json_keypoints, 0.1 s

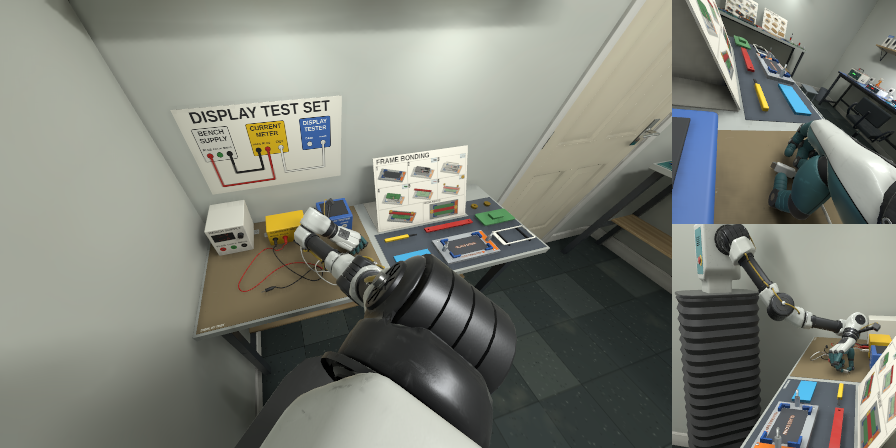R 291 -567 1, -13 -28 -95, -95 -24 20, 14, tips 18 27 106, 17 67 108, 6 44 74, -10 40 66, -21 39 60. Base. Head -55 46. Camera 37 -72 706, 40 -57 -72, -82 -57 0
{"arm": {"points": [306.4, -533.2, 115.5, 307.2, -563.0, -1.9, 275.1, -571.0, 4.7], "thumb": [17.5, 26.9, 106.2], "index": [17.4, 67.5, 108.0], "middle": [6.2, 43.7, 74.3], "ring": [-9.7, 40.3, 66.3], "little": [-21.0, 38.9, 59.5]}, "base": [0.0, 0.0, 0.000], "head": [-0.962, 0.801]}

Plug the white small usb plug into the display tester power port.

{"arm": {"points": [303.7, -524.0, 114.3, 313.3, -563.3, 0.1, 280.5, -572.4, 5.7], "thumb": [17.6, 26.3, 106.2], "index": [17.4, 68.0, 107.9], "middle": [6.1, 44.0, 74.4], "ring": [-9.8, 40.4, 66.5], "little": [-20.7, 38.8, 59.4]}}
